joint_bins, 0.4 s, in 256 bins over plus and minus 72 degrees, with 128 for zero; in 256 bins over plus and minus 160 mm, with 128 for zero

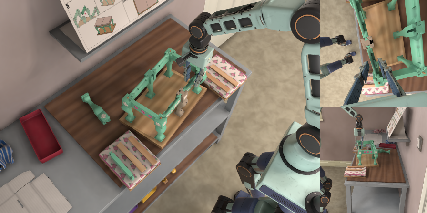R joints 18 26 12 106 -6 49 -93, 496 -66 972, 0 1 -100, 100 -1 0, 34. Torso joints 369. Base. Camera 200 617 1966, 28 -44 -85, -82 -57 2

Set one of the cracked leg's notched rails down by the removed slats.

128 129 128 128 128 127 128 63 128 128 128 128
